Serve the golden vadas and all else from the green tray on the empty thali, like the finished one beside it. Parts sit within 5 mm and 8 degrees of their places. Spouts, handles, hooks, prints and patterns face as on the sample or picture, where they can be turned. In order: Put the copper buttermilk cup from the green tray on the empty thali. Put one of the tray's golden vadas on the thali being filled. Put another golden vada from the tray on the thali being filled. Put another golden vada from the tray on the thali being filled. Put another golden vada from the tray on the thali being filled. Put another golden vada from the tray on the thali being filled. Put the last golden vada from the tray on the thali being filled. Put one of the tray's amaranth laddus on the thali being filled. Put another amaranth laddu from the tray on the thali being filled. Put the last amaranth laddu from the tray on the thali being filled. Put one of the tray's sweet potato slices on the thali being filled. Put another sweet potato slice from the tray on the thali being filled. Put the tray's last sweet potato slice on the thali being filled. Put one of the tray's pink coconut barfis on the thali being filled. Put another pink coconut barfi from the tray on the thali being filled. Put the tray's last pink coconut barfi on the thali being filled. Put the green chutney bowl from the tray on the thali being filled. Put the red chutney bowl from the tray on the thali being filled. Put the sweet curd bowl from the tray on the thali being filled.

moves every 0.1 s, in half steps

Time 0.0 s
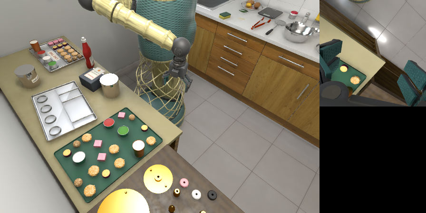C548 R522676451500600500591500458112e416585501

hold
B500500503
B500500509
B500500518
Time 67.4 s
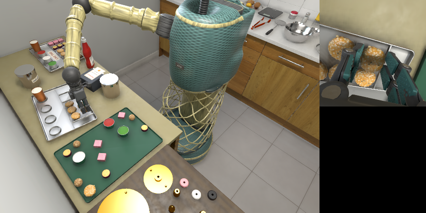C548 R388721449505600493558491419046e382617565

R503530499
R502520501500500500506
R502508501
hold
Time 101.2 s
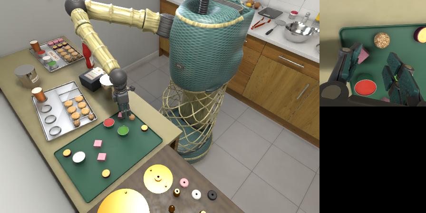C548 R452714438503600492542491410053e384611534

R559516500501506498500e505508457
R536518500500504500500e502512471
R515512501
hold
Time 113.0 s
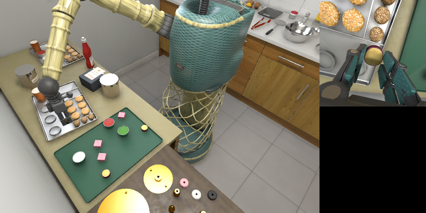C548 R373709422500600499558500418035e403578510

R482500608e486478584
R481500606e488480585
R480500608e490484586
R482500608e493486585
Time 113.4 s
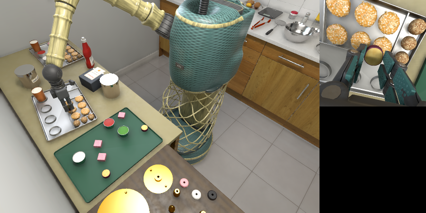C548 R369709446500600499558500418035e400573530

R483500606e496488586
R481500604e498490587
R481502606e500494587
R480506608e501498585
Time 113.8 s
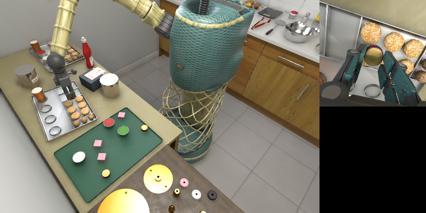C548 R364710469500600499558499418035e400571549

R483514605e500504581
R484522590e500508566
R486530574e497512548
R491532548e494514523
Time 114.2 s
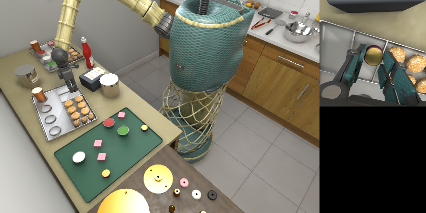C548 R361715488500600499558499418035e399573565

R497530526e494512506
R499516508e495506496
Re499502497
hold
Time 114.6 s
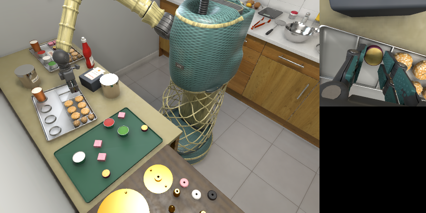C548 R361719490500600500558500418035e398575566

R502500501
R501502498
R501516498
R500528500
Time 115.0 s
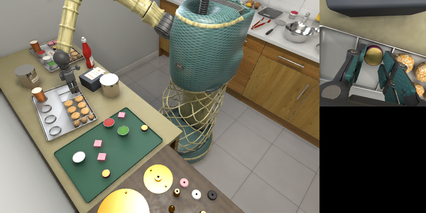C548 R361720490500600500558500418035e398576565

R499528502
R502520501500500500507e494506487
hold
hold
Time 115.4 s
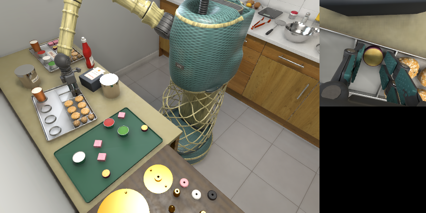C548 R361725490500600500558500418042e396578563

R500498500
hold
hold
hold
hold
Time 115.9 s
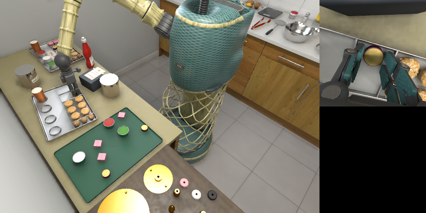C548 R361725490500600500558500418042e396578563

R503490499
R501480498
R500468500
R504458495
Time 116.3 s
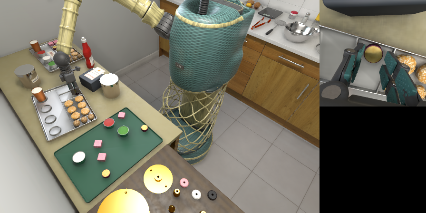C548 R360722490500600500558500418042e397576565

R524454464e515472482
R540458430500500500513e515466448
R551472408e510474425
R555486403e509484418
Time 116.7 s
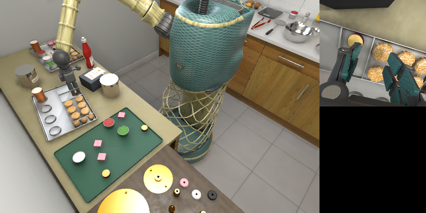C548 R368713477500600500558500418055e400570556

R556494405e508488414
R554500405e509492412
R553500400e511496412
R556498399e512500413
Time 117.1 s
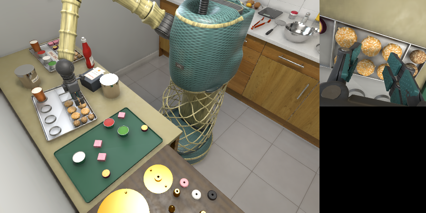C548 R380712456500600500558500418055e403568536

R557498402e516500414
R554498403e518502415
R554500405e519506418
R554500403e521508418
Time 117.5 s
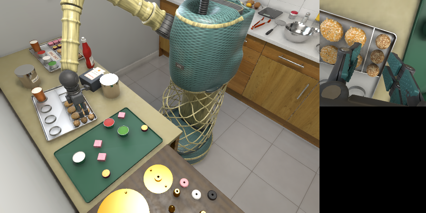C548 R392712434500600500558500418055e407568516

R554500403e523510419
R554498403e527512420
R554498403e528514423
R554500403500500500500e531518422
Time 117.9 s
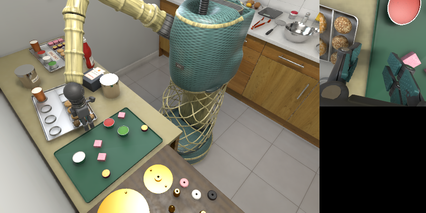C548 R404712412500600500558500418055e413571498

R554498403e532518424
R554500403e531522426
R554500403e535522428
R554500403e537526428
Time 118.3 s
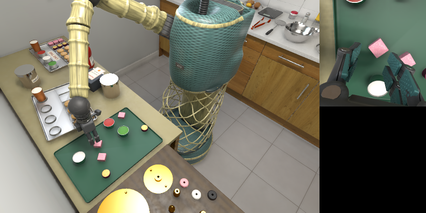C548 R416712391500600501558501418055e421576481

R554500403e538528431
R554502405e540532431
R554504403e542536432
R554506405e542540432
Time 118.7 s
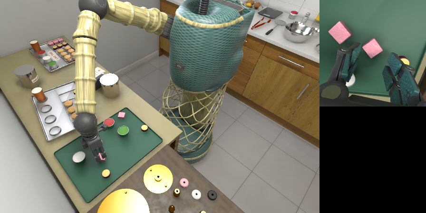C548 R428713369500600501558501418055e430583465

R548512415e539542440
R539516429e534540448
R527520450
R514522473
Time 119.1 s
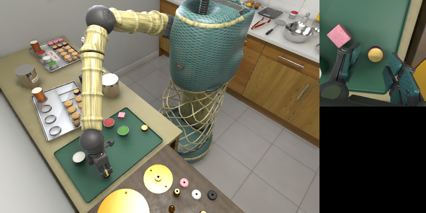C548 R437716353500600501558501418055e437592454

R505514491
R501504498
R500498500
hold
hold
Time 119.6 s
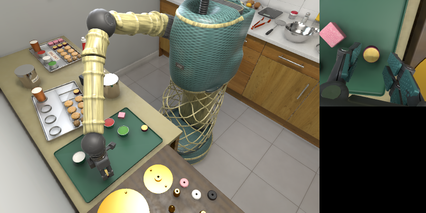C548 R438718352500600500558500418055e437594452

hold
hold
R497500503
hold
hold
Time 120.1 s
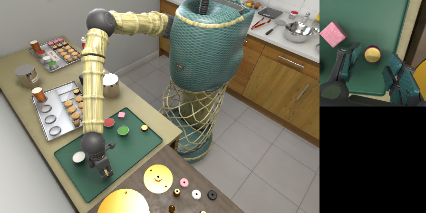C548 R437718352500600500558500418055e437594453

hold
R500518500
R500536500
R500536500
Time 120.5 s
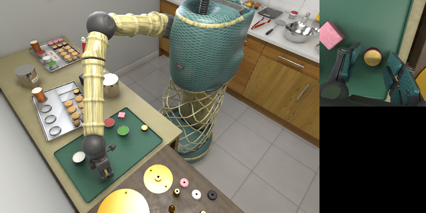C548 R437723352500600500558500418055e436596452

R500522500
R502510501
Re508498496
hold
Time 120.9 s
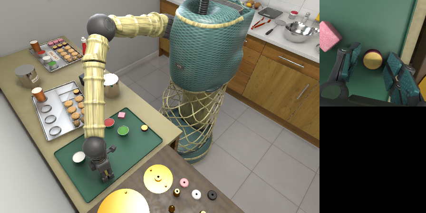C548 R437725352500600500558500418055e437598451

R500498500500500500479
R500498500
hold
hold
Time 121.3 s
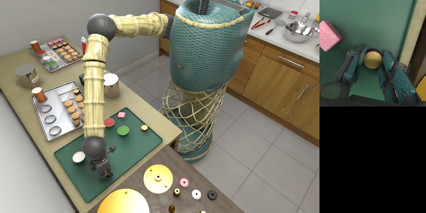C548 R437725352500600500558500418034e437598451

hold
R502500501
hold
hold
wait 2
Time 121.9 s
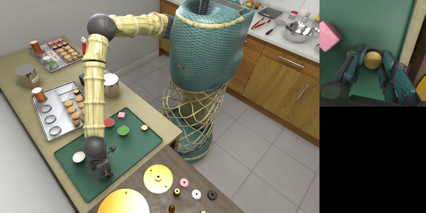C548 R437725352500600500558500418034e437598451

R500480500
R496460505
R480448533
R462448565e471438556
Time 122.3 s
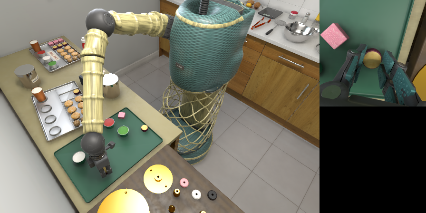C548 R435718355500600500558500418034e435592455

R446462585e463440565
R441480591e455454571
R441494593e453464570
R441498593e456468569
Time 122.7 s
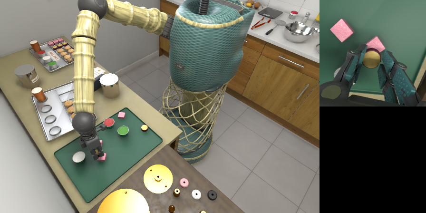C548 R423713375500600500558500418034e426581470

R442498594e458474570
R440498595e461476573
R439500597e461478573
R441500593e463480574
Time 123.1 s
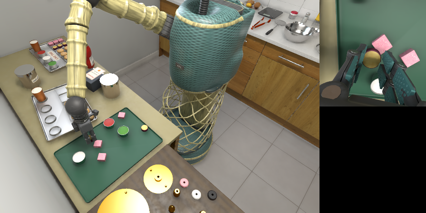C548 R411713393500600500558500418034e417575486

R441500593e465484572
R441500593e468486576
R443500592e471488575
R443500592e472490577
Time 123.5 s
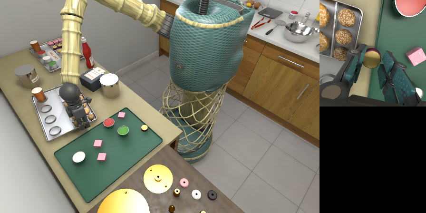C548 R396713417500600500557500418034e409572504

R443498592e471494579
R441498593e474494582
R441500593e477496581
R441500593e479500582
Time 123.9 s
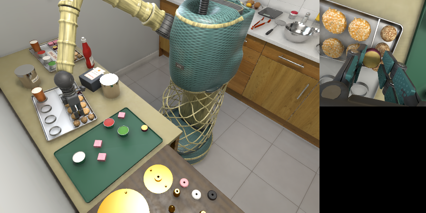C548 R383712437500600500558500418034e403571522

R442500594e481502582
R442500594e483504583
R441500593e484506584
R441500591e488508585
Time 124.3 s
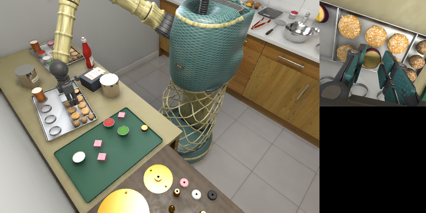C548 R370713458500600500558500418034e399572541

R443504592e490512581
R443508592e492514576
R449514582e492518563
R458518568e492520550
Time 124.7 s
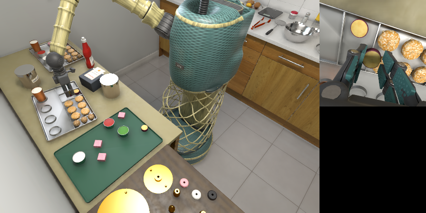C548 R358715478500600500558500418034e397576558

R471520545e494516530
R484522526e493512512
R494514511e497506501
Re501500498
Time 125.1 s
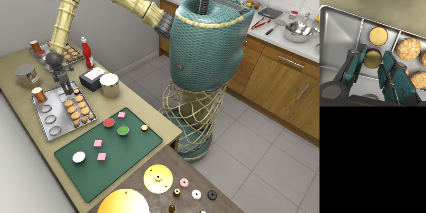C548 R353719485500600500558500418034e395580563

hold
hold
R503500497
hold
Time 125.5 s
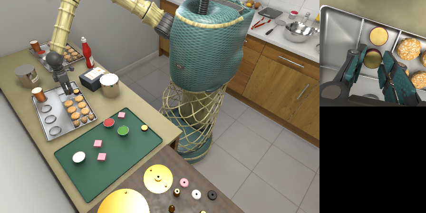C548 R353719485500600500558500418034e396579562

R501508498
R500522500
R500528500
R500524500
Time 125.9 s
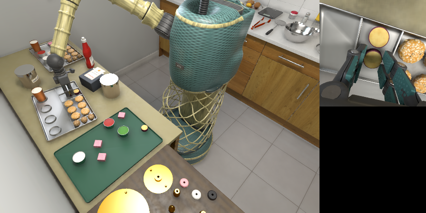C548 R353723485500600500558500418034e394582561

R501514498500500500508
Re499500496
hold
hold
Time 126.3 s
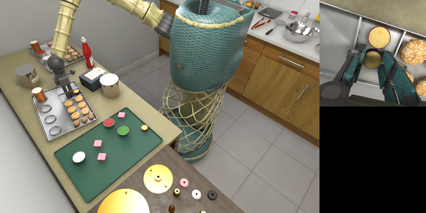C548 R353725485500600500558500418034e394583560

hold
hold
hold
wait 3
R503498499
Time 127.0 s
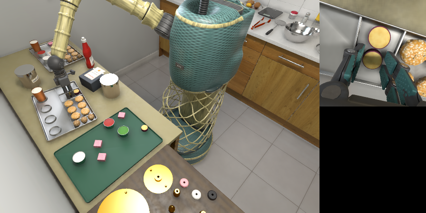C548 R353725485500600500558500418042e394583560

R504498499
hold
hold
hold
R500490500
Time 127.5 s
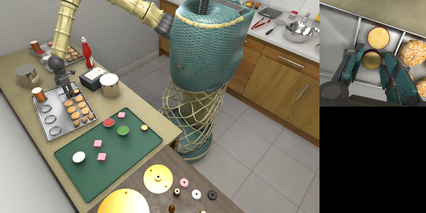C548 R354725485500600500558500418042e394582560

R500478500
R503460499e512478515
R508446495e518470515
R539452480e522462499
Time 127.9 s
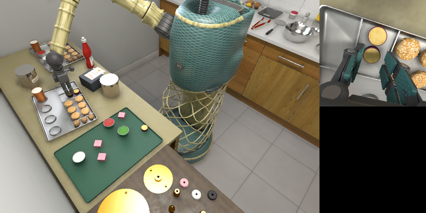C548 R354717484500600500558500418042e396578563

R573466463500500500513e523456477
R592480451e524456458
R597492450e522462451
R597496450e520466444
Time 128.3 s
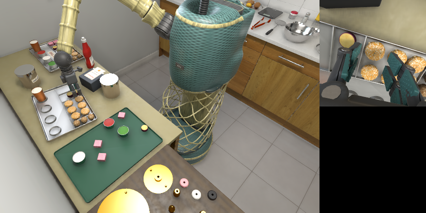C548 R372712475500600500558500418055e401569554

R594498451e522468440
R596500452e523470436
R598500448e526472433
R596498447e528474429
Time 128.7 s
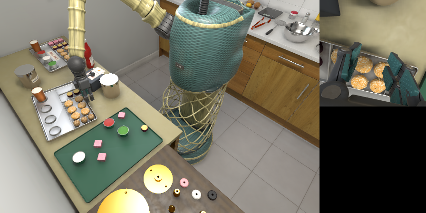C548 R393712464499600500557501418055e407561539

R594500451e530476428
R594500451e535476428
R597500450e537478426
R597498450e540480425
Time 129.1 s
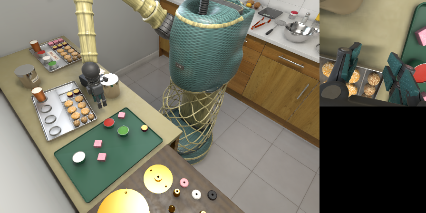C548 R414712453499600500557501418055e416556522

R597498450e544482425
R595500449e548484426
R595500449e550486427
R595498449e551488429
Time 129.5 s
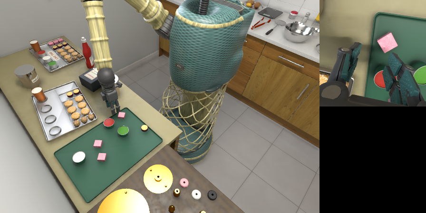C548 R436712442500600500557501418055e427552504

R597498450e555490431
R596500452e556494433
R597502450e558496434
R595504449e559500436
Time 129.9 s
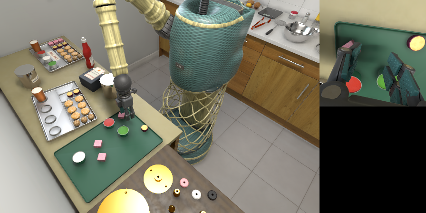C548 R457712431499600500557501418055e441550488

R592506452e558504440
R584510456e553506443
R571514462e547510447
R550518473
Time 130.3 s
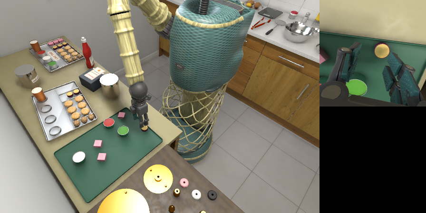C548 R476715422500600501557501418055e454551475

R529520485
R511512493
hold
hold
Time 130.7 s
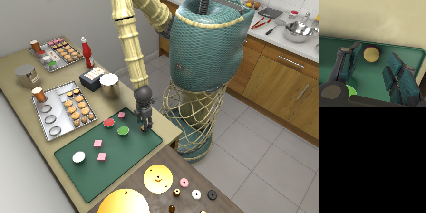C548 R479718420500600500557500418055e457553471

hold
hold
hold
R500502500
R498502499
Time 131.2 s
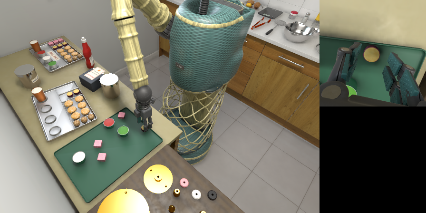C548 R479718420500600500558500418055e456553471

hold
hold
hold
R499518502
R499536504
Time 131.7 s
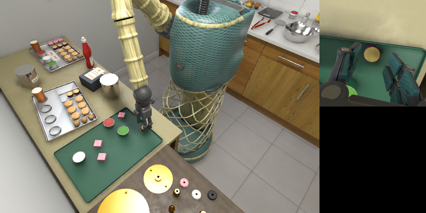C548 R479719420500600500557500418055e456554469

R501534503e518516473
R502522501
hold
hold
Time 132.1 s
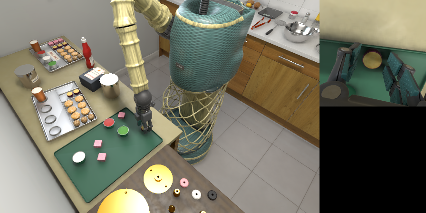C548 R479725420500600500557500418055e459557465

R500500500500500500479
hold
hold
hold
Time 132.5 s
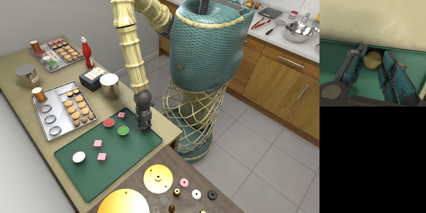C548 R479725420500600500557500418034e459557465

hold
hold
R500480500
R495460502
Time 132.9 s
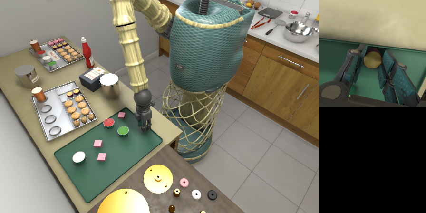C548 R479722420500600500557500418034e458556466

R472442513e466466560
R446436525e450464580
R422448533e433474586
R409472539e429490578
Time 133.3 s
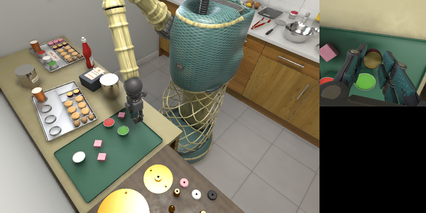C548 R465710426500600500557500418034e447549482

R404490542e432500569
R404496542e437506567
R404498542e439508567
R403498544e441510568
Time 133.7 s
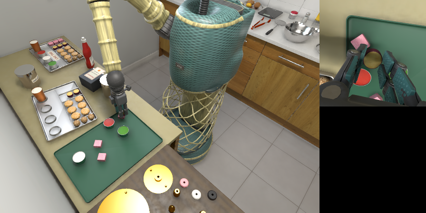C548 R444709435501600500558499418034e432550498

R403500544e446512568
R403500544e449514569
R404500542e451516570
R405500540e455518566
